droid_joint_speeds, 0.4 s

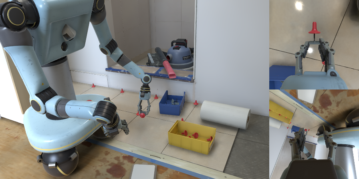R joints 30 -3 94 33 -112 57, 435 -110 305, -26 57 -78, -77 -61 -19, 60. L joints 7 29 63 -116 55 -107, 269 402 95, 5 -33 -94, -96 -26 4, 32. Torso joints 17. Camera 991 -816 888, -49 77 -40, 86 51 -7

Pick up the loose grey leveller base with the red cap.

[0.08, 0.00, -0.17, 0.27, -0.03, 0.62, 0.42, -0.12, -0.04, 0.76, -0.18, 0.39, 0.58, 0.81, 0.000]
